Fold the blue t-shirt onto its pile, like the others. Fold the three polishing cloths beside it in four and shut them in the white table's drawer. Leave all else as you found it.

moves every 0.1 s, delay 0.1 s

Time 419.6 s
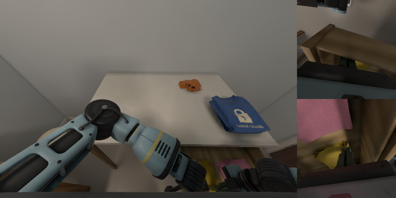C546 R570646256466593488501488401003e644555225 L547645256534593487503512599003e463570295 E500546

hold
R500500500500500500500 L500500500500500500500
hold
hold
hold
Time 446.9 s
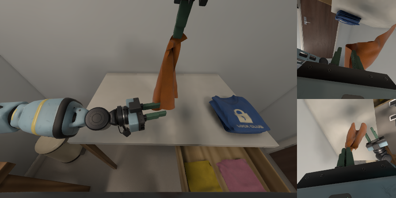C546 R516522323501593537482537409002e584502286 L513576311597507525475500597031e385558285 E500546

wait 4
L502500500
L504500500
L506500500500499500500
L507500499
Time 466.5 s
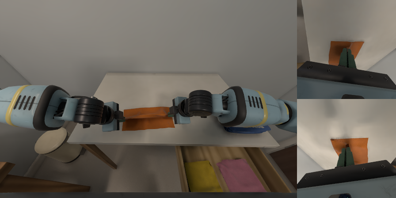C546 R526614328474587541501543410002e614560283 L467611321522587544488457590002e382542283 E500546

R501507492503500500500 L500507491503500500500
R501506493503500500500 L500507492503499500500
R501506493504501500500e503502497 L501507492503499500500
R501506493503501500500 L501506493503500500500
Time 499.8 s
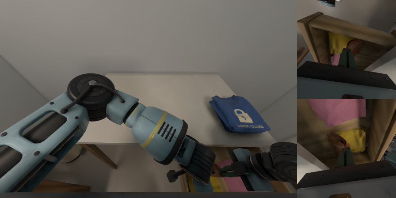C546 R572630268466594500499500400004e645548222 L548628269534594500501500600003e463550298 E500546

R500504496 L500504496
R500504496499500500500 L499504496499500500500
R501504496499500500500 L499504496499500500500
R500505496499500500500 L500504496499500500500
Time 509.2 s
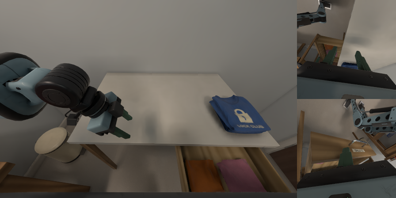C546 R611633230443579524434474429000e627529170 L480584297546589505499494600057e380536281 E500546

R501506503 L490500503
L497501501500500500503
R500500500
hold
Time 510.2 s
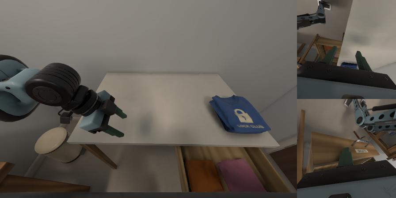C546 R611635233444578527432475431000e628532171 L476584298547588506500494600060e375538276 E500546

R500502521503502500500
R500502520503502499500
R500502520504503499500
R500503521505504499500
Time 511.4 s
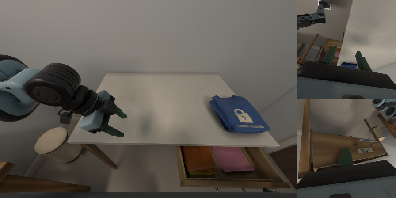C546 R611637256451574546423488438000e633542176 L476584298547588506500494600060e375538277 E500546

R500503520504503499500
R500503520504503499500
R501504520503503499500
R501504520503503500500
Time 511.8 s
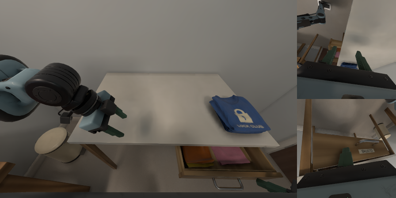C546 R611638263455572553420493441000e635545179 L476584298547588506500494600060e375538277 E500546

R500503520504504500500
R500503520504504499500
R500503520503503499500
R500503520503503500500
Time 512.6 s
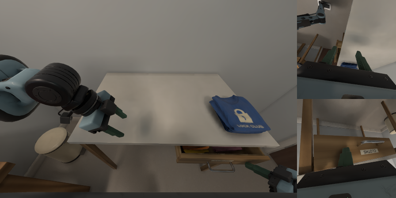C546 R611640279461566564414498449000e638552186 L476584298547588506500494600060e375538277 E500546

R501503520503504499500
R500503519503503500500
R500503516502502500500
R500503512501502499500
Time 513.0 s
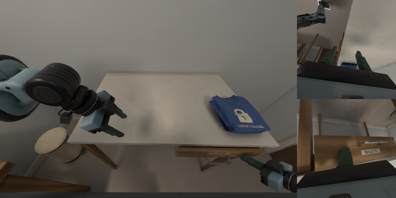C546 R611640286464563569412501453000e639556190 L476584298547588506500494600060e375538276 E500546

hold
R500502504500500500500
hold
R500502502500500500500
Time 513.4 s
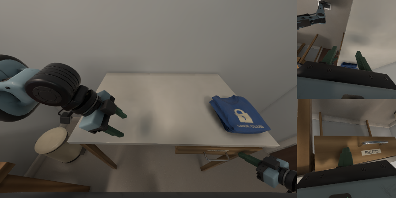C546 R611641289466562570411502455000e640557192 L476584298547588506500494600060e375538277 E500546

L500500501
R500501502
R500500502
R500500504
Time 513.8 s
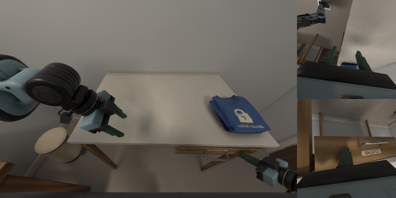C546 R611641289466562570411502455000e640558192 L476584298547588506500494600060e375538276 E500546

R500500506
R500500507
R500501508
R500501508
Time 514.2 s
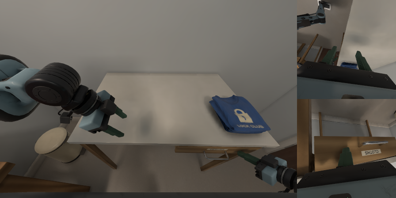C546 R611641291466562570411502455000e640557193 L476584298547588506500494600060e375538276 E500546

R500501508
R500501508
R500501508
R500501508
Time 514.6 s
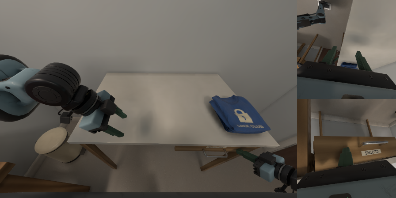C546 R611641293466562570411502455000e641558196 L476584298547588506500494600060e375538276 E500546

R500501508
R500501508
R500501507
R500502507
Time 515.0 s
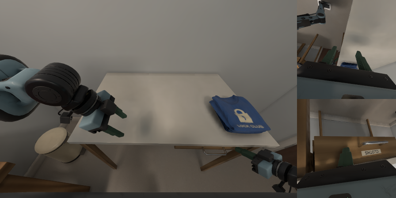C546 R611641296466562570411502455000e642558198 L476584298547588506500494600060e375538276 E500546

R500500500
R500501500
hold
hold
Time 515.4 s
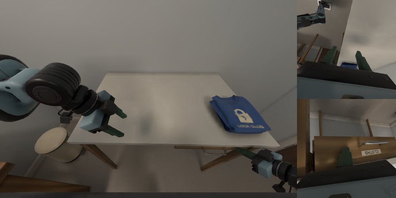C546 R611641295466562571411502455000e642558198 L476584298547588506500494600060e375538276 E500546

hold
hold
R500500494
R501499485499499500500
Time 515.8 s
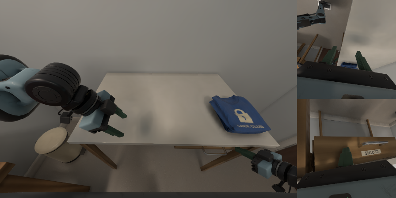C546 R611641295466562570411502455000e642558198 L476584298547588506500494600060e375538276 E500546

R502496476498498500500
R504492471497498500517
R505488469496496500500
R505486471495495500533
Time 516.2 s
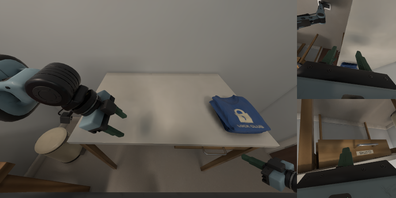C546 R613638284464565567412500452006e639555190 L476584298547588506500494600060e375538276 E500546

R506484473494495499500
R506481474494495499524
R506479476495495499500
R506477478495495499524
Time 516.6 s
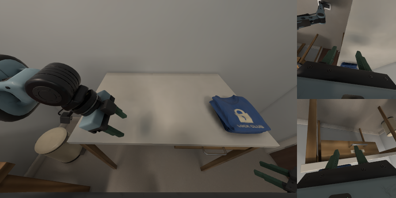C546 R615630272460571558416497446051e636545181 L476584298547588506500494600060e375538276 E500546

R505475479494494499500e491475490
R505476482494494499515e491478491
R503480487495495500500e493486493
R502485491497496500500
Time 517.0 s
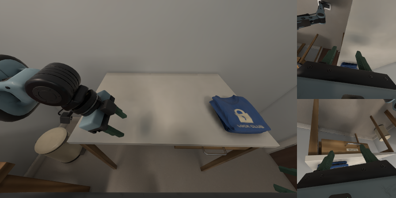C546 R618620263457576548421494439080e631534175 L476584298547588506500494600060e375538276 E500546

R502491496
hold
hold
hold
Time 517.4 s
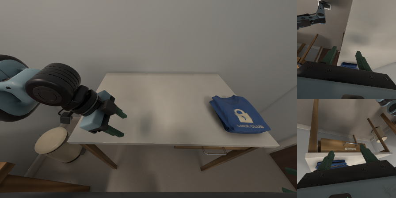C546 R618617262455577546423493437080e630532173 L476584298547588506500494600060e375538276 E500546

hold
hold
hold
hold
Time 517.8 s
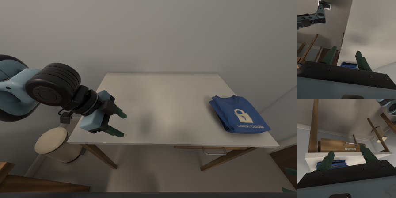C546 R618617262455577546423493437080e630532173 L476584298547588506500494600060e375538276 E500546

hold
hold
hold
hold
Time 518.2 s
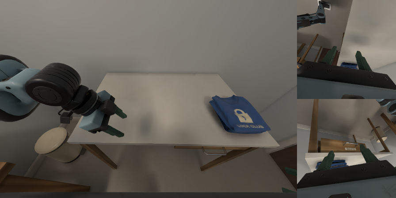C546 R618617262455577546423493437080e630532173 L476584298547588506500494600060e375538276 E500546

done
